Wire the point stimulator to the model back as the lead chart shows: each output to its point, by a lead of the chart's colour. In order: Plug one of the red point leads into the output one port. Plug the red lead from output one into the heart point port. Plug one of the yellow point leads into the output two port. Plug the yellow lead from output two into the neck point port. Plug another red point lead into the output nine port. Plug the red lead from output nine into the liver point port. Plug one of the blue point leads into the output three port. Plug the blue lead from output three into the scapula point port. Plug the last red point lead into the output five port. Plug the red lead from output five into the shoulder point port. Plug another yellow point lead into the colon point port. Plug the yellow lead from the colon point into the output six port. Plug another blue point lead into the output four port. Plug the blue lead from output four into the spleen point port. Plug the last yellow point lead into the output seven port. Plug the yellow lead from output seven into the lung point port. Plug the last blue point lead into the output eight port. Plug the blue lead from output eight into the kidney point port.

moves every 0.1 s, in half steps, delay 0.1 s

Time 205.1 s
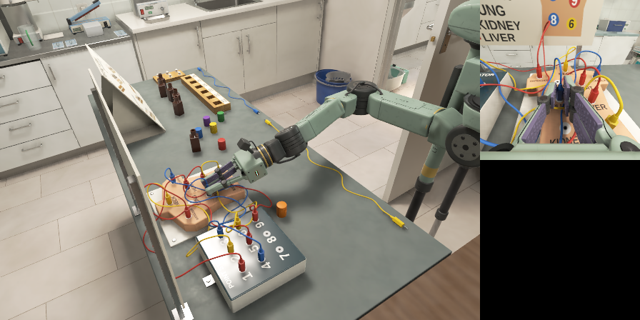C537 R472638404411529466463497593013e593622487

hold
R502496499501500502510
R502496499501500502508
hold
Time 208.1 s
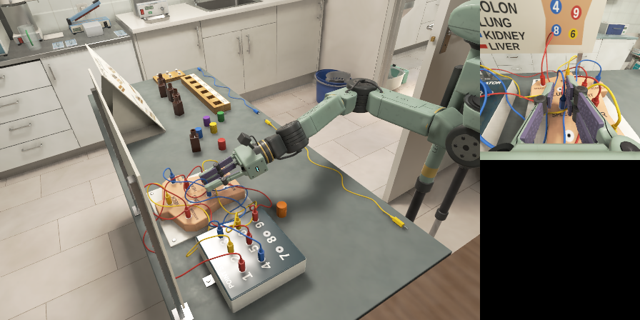C537 R473633402410528466464497593021e592620487

R567462548502492492500
R552466547505488488500
R533472539507484487500e560382506
R521476534508482485500e548374488
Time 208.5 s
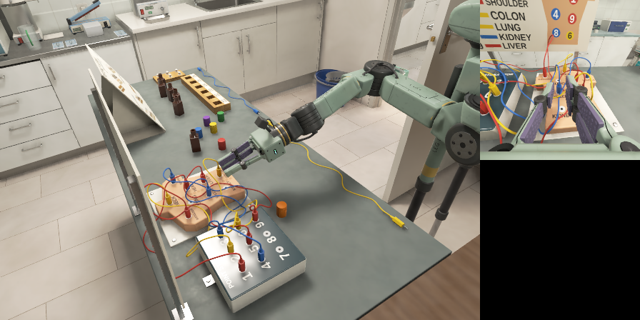C537 R486627410413533462459497591021e606606493

R516474534506484486500e540390481
R511474533506486490500e526432486
R507478530506486490500e515492503
R507482526506486490500e506536515
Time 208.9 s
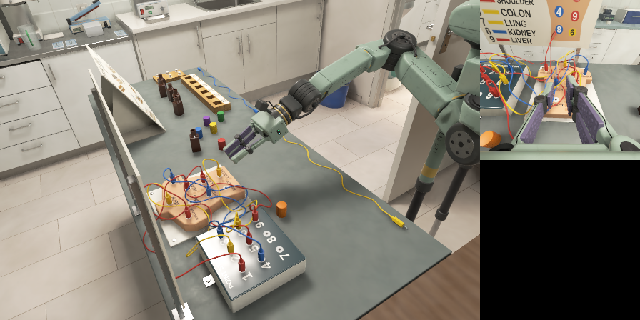C537 R489622417421542455449497586021e615586491

R511482528507484487500e497560520
R514482543510478485500e490558515
R516480555513472482500e484548509
R518486559516470480500
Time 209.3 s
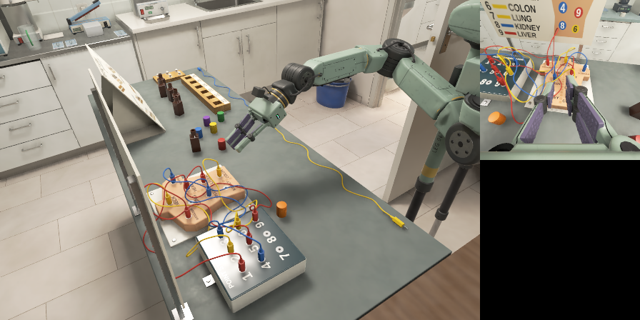C537 R491617424431551449439497579021e615595494

R518492559517470482500
R518500559518470483500
R517506561520468482500
R517512557521468484500
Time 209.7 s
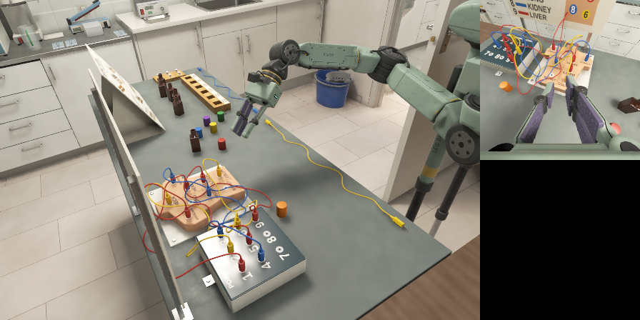C537 R495615437450565443423497564021e610599493

R516516555522470486500
R516518555522472486500
R516516555523470488500
R517516557524470489500
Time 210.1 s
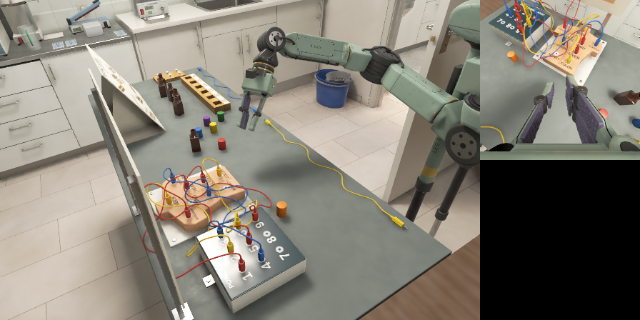C537 R499618448469577444411498546021e603597490

R517518557527470490500
R519518556525470491500
R519518556526468493500
R518520559526470493500
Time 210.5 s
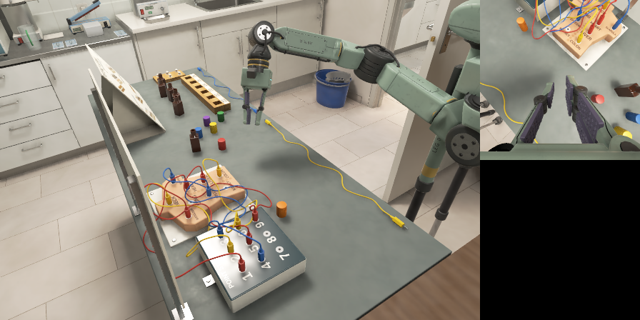C537 R503621459486587452403498525021e597594486

R520518558525470496500
R521518559526468497500
R522518561524468498500
R522518563525468500500
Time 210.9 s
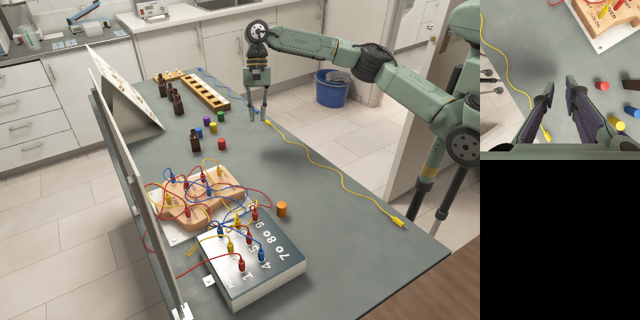C537 R507624471498594465400499502021e594592483

R522520563523470501500
R524518566522468504500
R525520568522468504500
R528520573521468505500
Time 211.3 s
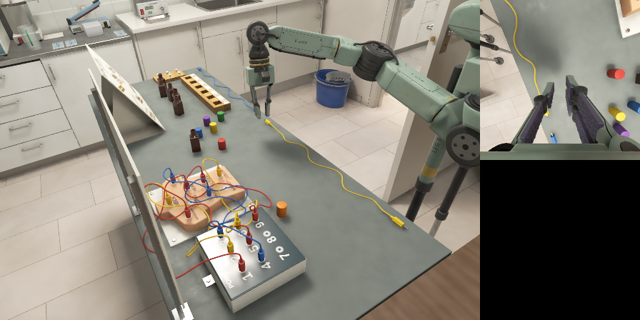C537 R511628484503598481402499479021e596591484

R527520576519468506500
R528516573517472507500
R526512561514476506500
R515508535509486504500
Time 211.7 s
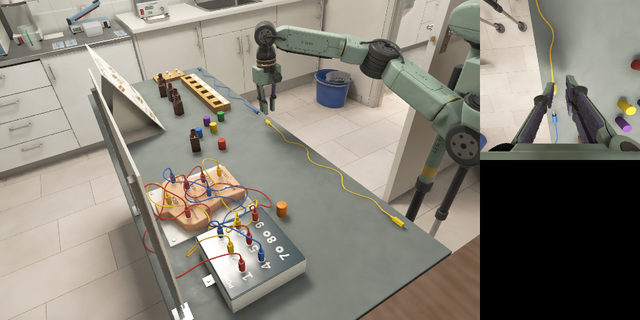C537 R517632500502600495409499458021e603591488

R503506514
R498506501
R498504501
hold
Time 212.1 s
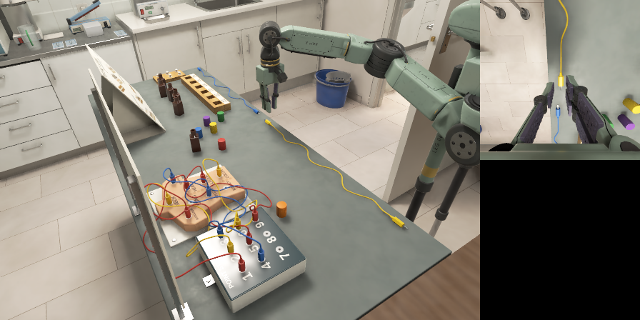C537 R519634504500600499412500452021e606592490

hold
hold
R499526498
R498552496
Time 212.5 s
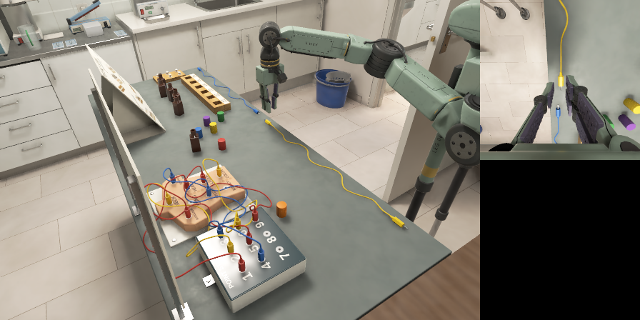C537 R519634504500600499412500452021e606592490

R498566496
R498560496500498500500
R502548499
R502534499
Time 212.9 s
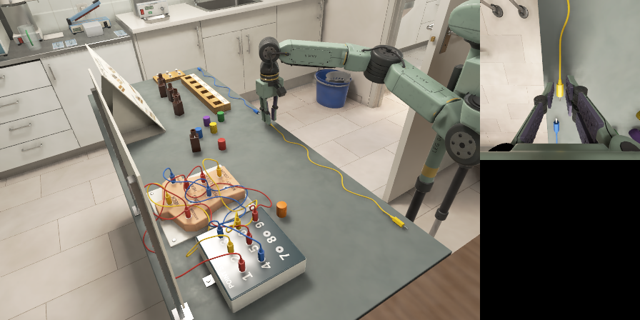C537 R519647504500600499412500452021e607597492

R500518500
R500508500
hold
hold
R500504500500500500490
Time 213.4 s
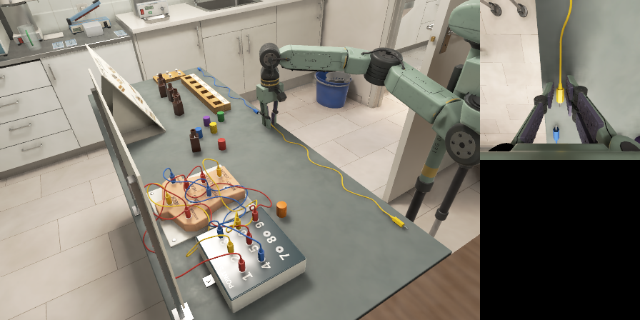C537 R519650504500600500412500452021e608600493

hold
hold
R497502499500500500496
R499486494
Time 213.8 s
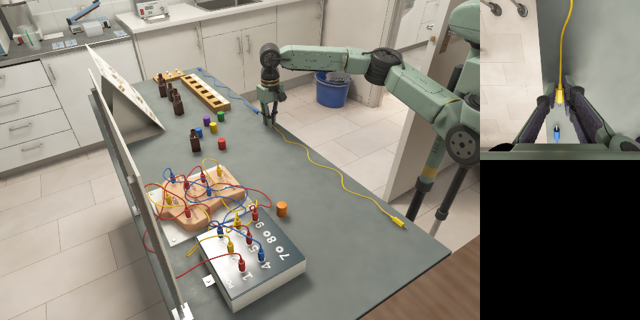C537 R519650504500600500412500452013e608600493

R502458487497502499500
R505426475494506497500
R508410459491510496500
R511402444487512493500
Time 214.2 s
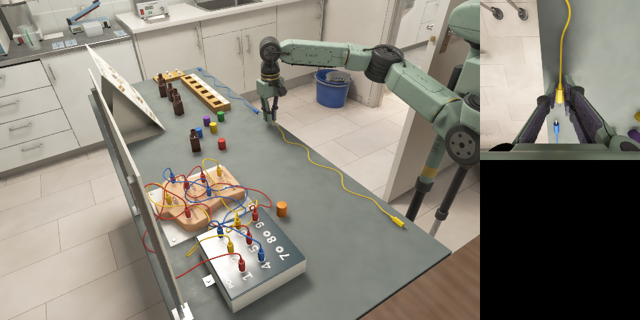C537 R519643501501600498411500453013e607596492

R515404435486514491500
R517414425485516492500e495456482
R519424413483516493500
R522438406483518493500
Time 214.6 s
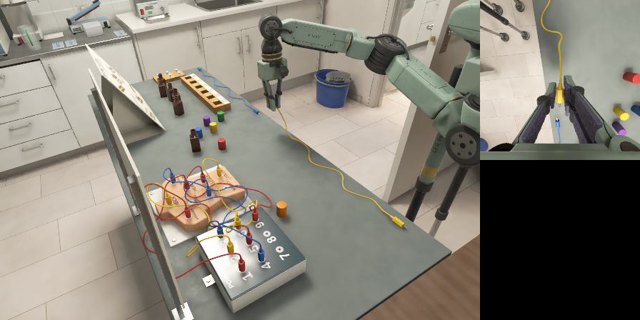C537 R522623488505599489407500462013e606587488

R523452399481518494500
R524462394481518494500
R527470394479518495500
R525474395478520494500
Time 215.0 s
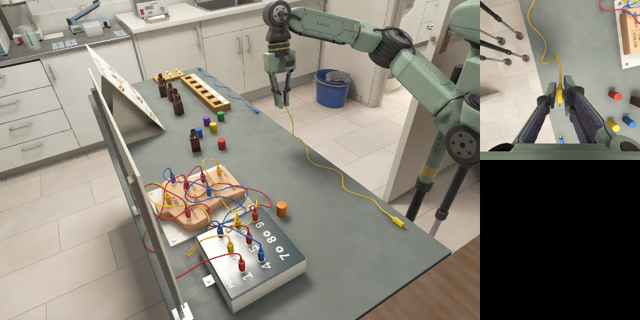C537 R527612468506597476403499474013e608583487

R526474393477520494500e511508508
R525474391478520496500e508520511
R526474393477520499500e513516511
R527474394477520499500e516508509
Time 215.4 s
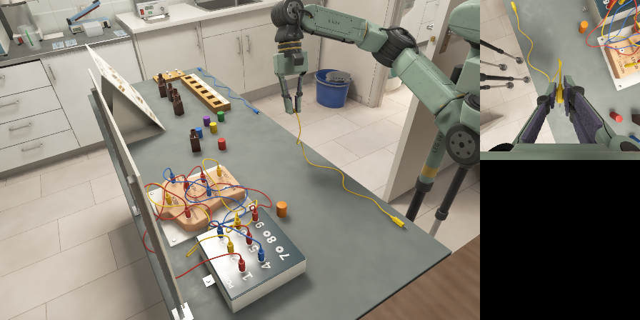C537 R532607446504592462401500488013e611584489

R526476397477520499500e520500507
R526474393475522500500
R528474392475522500500
R529474398476520502500
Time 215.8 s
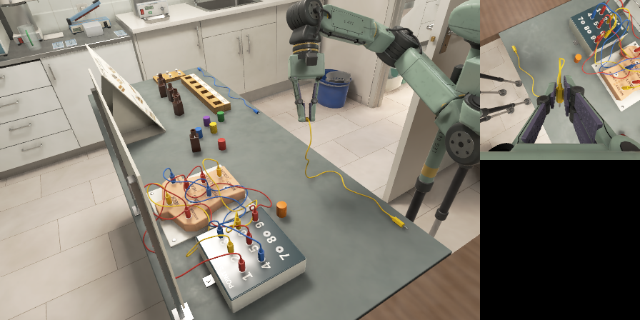C537 R537601424498586448400499503013e615584490

R527476399475520504500e523496506
R527476399475522504500
R528476396477522503500
R528476396478520505500e500508504
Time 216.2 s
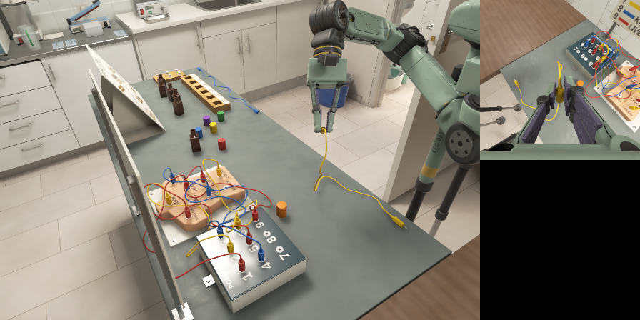C537 R543596403488576436402499518013e619582491

R530476395476520506500e498504501
R522480397477520508500e489502497
R508488396479520507500e475492488
R483504398480520509500e455496483
